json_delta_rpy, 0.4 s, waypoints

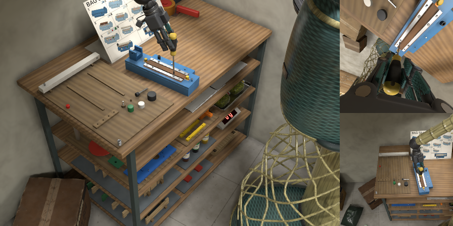R 581 -336 232, -43 15 -89, -31 -95 -1, 31. Base. Camera 601 1130 1276, -1 -71 -70, -100 1 0

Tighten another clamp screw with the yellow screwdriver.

{"arm": {"position": {"x": -1.8, "y": -0.4, "z": -7.3}, "rotation": {"roll": -0.4, "pitch": -1.3, "yaw": 0.0}, "grip": 0.00}}
